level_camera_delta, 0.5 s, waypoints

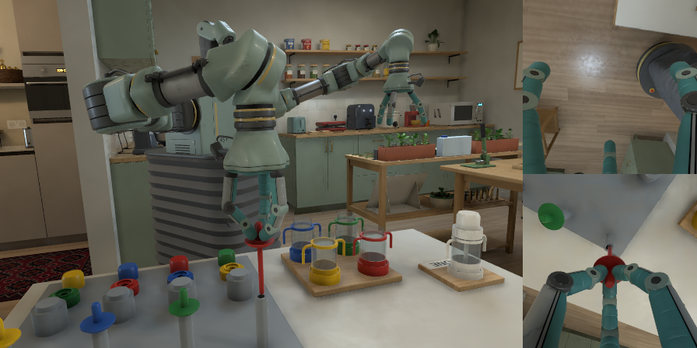R -9 170 497, 0 100 0, 96 0 27, 6, tips 0 -12 146, 10 6 146, -9 5 146. L 443 36 1144, 0 100 0, -60 0 -80, 142, tips 0 82 147, 71 -41 147, -71 -41 147. Base. Camera 373, -1 17 99, 100 4 0

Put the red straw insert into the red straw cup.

R573459570500479500494t500512494i485490491m516492490 L500500500 B500500500
